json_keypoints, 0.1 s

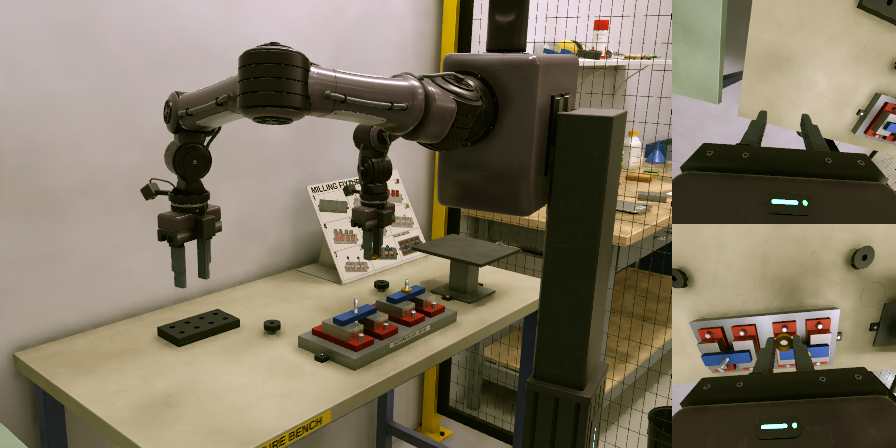R 406 -168 1020, 0 0 -100, -19 -98 0, 24. L 461 392 1108, 0 0 -100, 0 -100 0, 48. Base. Camera -354 1232 1500, 51 -82 -25, -85 -53 1
{"right": {"points": [406.2, -167.0, 1140.0, 410.4, -145.8, 1019.9, 401.8, -189.2, 1020.1]}, "left": {"points": [461.2, 392.0, 1228.4, 461.2, 358.4, 1108.3, 461.3, 426.3, 1108.5]}, "base": [0.0, 0.0, 0.000]}

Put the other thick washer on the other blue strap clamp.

{"right": {"points": [406.6, -167.4, 1139.7, 408.4, -158.0, 1019.7, 404.5, -177.6, 1019.8]}, "left": {"points": [461.7, 391.5, 1228.2, 461.6, 358.1, 1108.0, 461.7, 426.0, 1108.3]}, "base": [-10.7, 49.0, 0.001]}
